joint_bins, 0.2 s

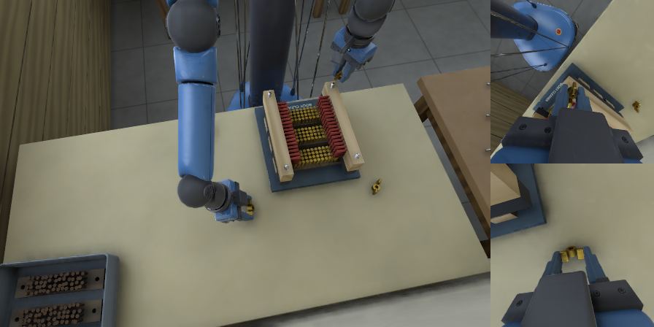R joints 11 34 28 30 -69 -110, 576 -211 17, 3 47 -88, 100 -7 0, 44. L joints -29 -20 126 0 -106 149, 279 106 149, 0 0 -100, 87 50 0, 18. Torso joints 809. Base. Camera 767 -234 789, -38 5 -92, 16 99 -1

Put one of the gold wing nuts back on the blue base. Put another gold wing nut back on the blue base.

128 124 139 127 122 131 93 128 128 128 128 128 128 1 128 128 128 128
